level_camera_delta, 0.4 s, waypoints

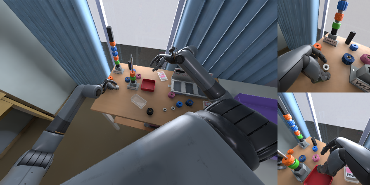R 100 427 494, -66 73 -19, -13 13 98, 21, tips 17 21 124, 26 72 125, 6 44 74, -13 40 66. L -177 566 439, 63 73 27, 52 -13 -85, 19, tips 17 -22 124, 26 -70 125, 6 -44 75, -13 -40 67. Base. Head -27 56. Camera 579, 0 83 56, 100 0 0

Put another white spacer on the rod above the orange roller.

R500500500500500500501t500500500i500499500m500500500r500500500 L500500500500500500481t500492500i499512500m500500500r500499500 E501500
